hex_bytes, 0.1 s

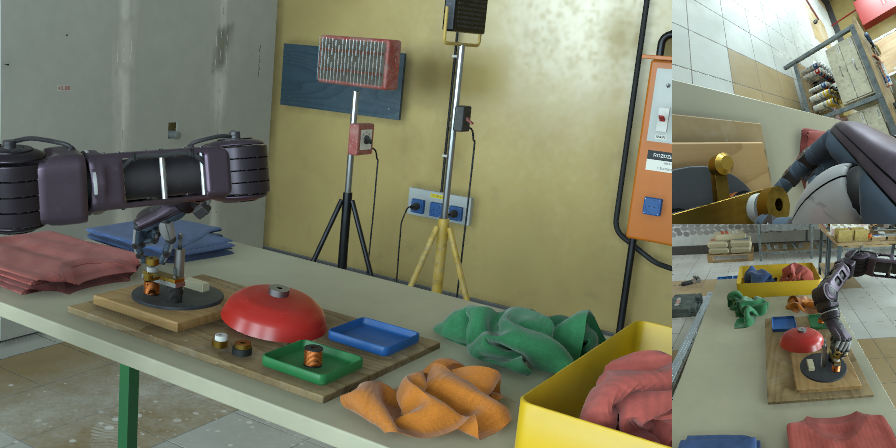R -293 400 1536, -1 97 26, -100 1 -6, 10, tips 14 24 104, 12 56 106, 5 37 52, -9 36 47, -18 35 43. Base. Camera 505, 2 20 98, 100 -7 0

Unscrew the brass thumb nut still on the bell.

8008008007F37FE7C7FFF800800800800800800800800800800800800800800800800800800
